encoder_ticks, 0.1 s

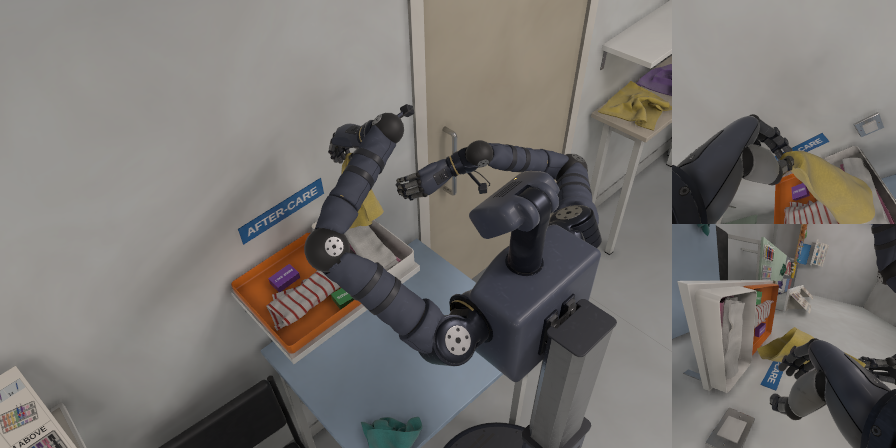R joints 62 54 -45 127 76 -50 -59, 521 -96 552, 85 22 -47, -25 97 0, 37, tips 14 21 124, 21 73 125, 4 73 125, -13 74 121, -27 75 109. L joints 133 24 -90 90 79 -92 71, 553 69 752, 27 4 -96, -95 -13 -27, 1, tips 17 -41 122, 21 -58 125, 5 -56 125, -12 -53 122, -27 -55 109. Torso joints 880. Base. Camera -460 776 1763, 60 -37 -71, -63 -77 -13
2757,2660,1538,3488,2918,1474,1373,37,14,21,124,21,73,125,4,73,125,-13,74,121,-27,75,109,3564,2317,1026,3071,2950,1000,2856,1,17,-41,122,21,-58,125,5,-56,125,-12,-53,122,-27,-55,109,880,0,0,2048

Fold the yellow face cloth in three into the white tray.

2757,2661,1538,3488,2919,1474,1373,37,14,21,124,21,73,125,4,73,125,-13,74,121,-28,75,109,3536,2289,1018,2989,2919,1032,2813,0,17,-47,121,21,-53,124,5,-55,124,-13,-53,122,-27,-55,109,880,0,0,2048
